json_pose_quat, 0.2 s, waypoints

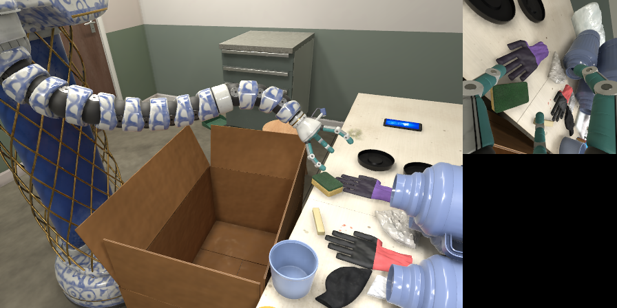R 1013 226 139, 80 -3 -60, 26 -88 40, 121, tips 0 -68 146, 59 34 147, -59 34 147. Camera 1111 -683 680, -40 75 -52, 90 44 -6
{"arm": {"position": [1.013, 0.226, 0.139], "rotation": [0.124, 0.869, 0.213, 0.429], "gripper": 0.121, "thumb": [0.000, -0.068, 0.146], "index": [0.059, 0.034, 0.147], "middle": [-0.059, 0.034, 0.147]}}

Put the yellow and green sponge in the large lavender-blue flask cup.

{"arm": {"position": [1.013, 0.227, 0.111], "thumb": [0.000, -0.068, 0.147], "index": [0.060, 0.034, 0.147], "middle": [-0.060, 0.034, 0.147]}}
